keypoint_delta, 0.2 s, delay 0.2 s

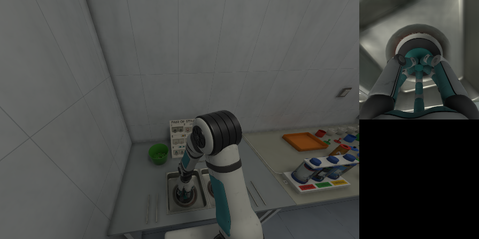R 35 831 377, 0 100 0, -38 0 93, 16, tips 0 -16 146, 15 -5 146, 10 13 147, -9 13 146, -15 -5 147. Base. Camera 1648, 0 57 82, 100 0 0

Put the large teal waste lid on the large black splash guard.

R500501500502501496499501504t500499500i501500500m500501500r500501500l499500500
